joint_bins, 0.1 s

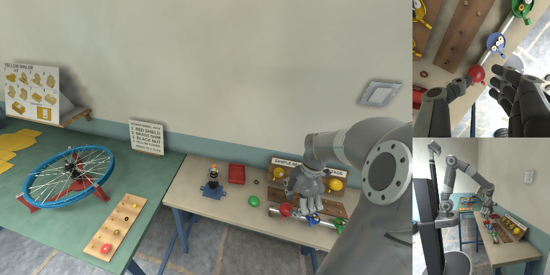R joints 0 7 -13 123 -19 63 125, 447 -93 124, -7 -4 -100, -89 -44 7, 39, tips 0 -32 175, 30 30 177, 0 30 178, -30 30 178. Torso joints 653. Base. Camera 24 176 734, 76 17 -62, 22 -98 0

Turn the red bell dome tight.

128 129 128 128 129 127 128 65 128 128 128 128 128 128 128 128 128 128 128 128 128 128 128 128
